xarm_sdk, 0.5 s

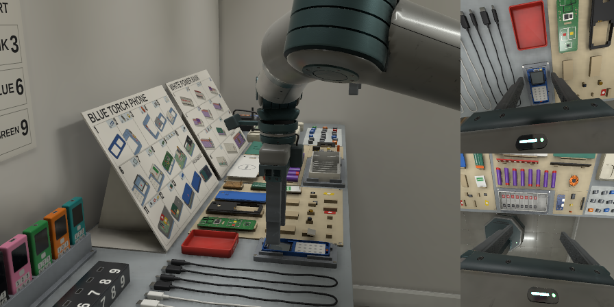R 451 -435 233, 0 0 -100, 0 -100 0, 128. L 540 177 47, 0 0 -100, 10 -99 0, 75. Base. Camera 358 997 412, 30 -92 -26, -95 -31 -1
right.set_servo_cartesian([451.1, -434.8, 233.5, -179.9, 0.1, 0.0])
right.set_gripper_position(850)
left.set_servo_cartesian([540.1, 176.7, 47.0, -179.8, -0.2, 5.8])
left.set_gripper_position(495)
base.move(0.0, 0.0, 0.0)

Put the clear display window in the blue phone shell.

left.set_servo_cartesian([532.4, 176.5, 34.8, -180.1, 0.0, 5.8])
left.set_gripper_position(118)
base.move(0.0, -0.1, 0.0)
